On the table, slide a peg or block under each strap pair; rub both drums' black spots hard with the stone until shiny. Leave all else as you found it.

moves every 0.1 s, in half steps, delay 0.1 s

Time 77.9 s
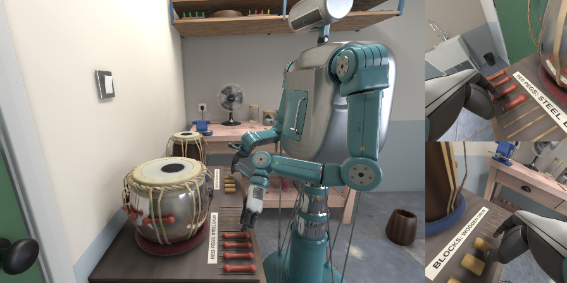C516 R523614509466593490503512599019t515523624i515571625m506543574e595565534 L522615399466594504503497600010t515471625i516435625m506457574e602564387

R500530500 L502532500e496500501
R500540498500502500500 L500538502e497502505
R500540498 L500536502502498500500e496502507
R500532500 L500530500
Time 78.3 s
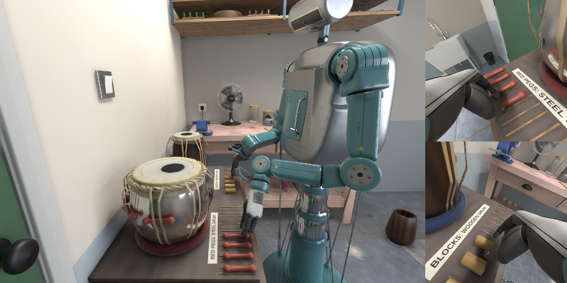C516 R523620509466593490504512599019t515523624i515571625m506543574e595566533 L522621400466594504503496600010t515471625i516435625m506457574e602564388

R500522500 L500522500
R500512500 L500512500
hold
hold
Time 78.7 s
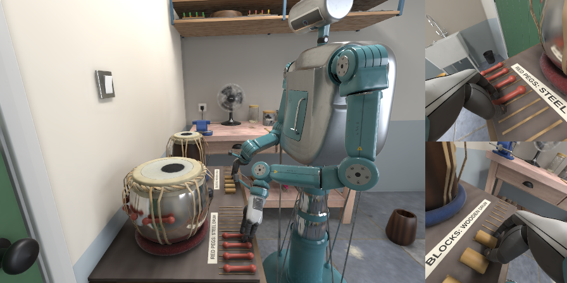C516 R523624509466593490504512599019t515523624i515571625m506543574e595566532 L522625400466594505502496600010t515471625i516435625m506457574e601564388

L500500500
hold
Rt500505500i500497500 Lt500495500i500504500
hold
Ri500497500 Lt500495500i500505500
Rt500504500i500497500 Lt500495500i500505500
